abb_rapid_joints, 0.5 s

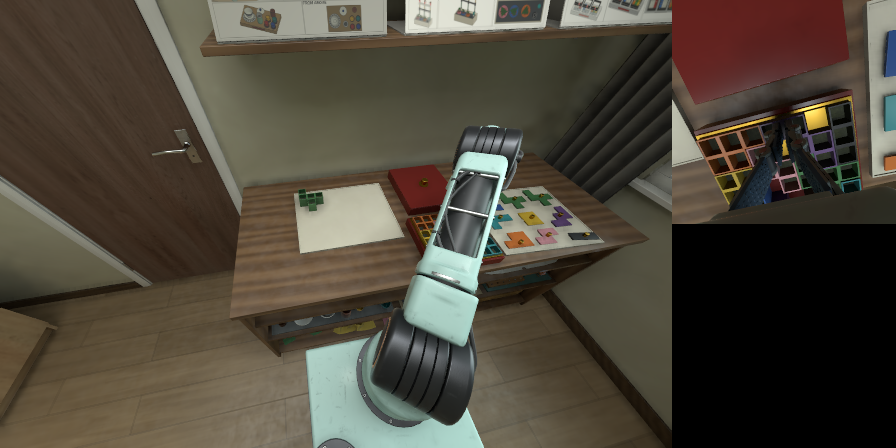R joints 36 64 -11 60 12 57 -47, 517 -434 65, 1 -1 -100, 0 -100 1, 6. Torso joints 381. Base. Camera -4 121 733, 63 -12 -77, -18 -98 0
MoveAbsJ [36.4,63.8,-10.9,59.7,11.6,56.8,-47.4], vmax, fine, tool0;
g_MoveTo 5.9;
Set_torso [381.2];
Set_base [0.0,0.0,0.0];

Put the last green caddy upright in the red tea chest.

MoveAbsJ [36.4,64.1,-10.9,59.6,11.6,56.6,-47.4], vmax, fine, tool0;
g_MoveTo 22.1;
Set_base [0.0,-0.3,0.0];
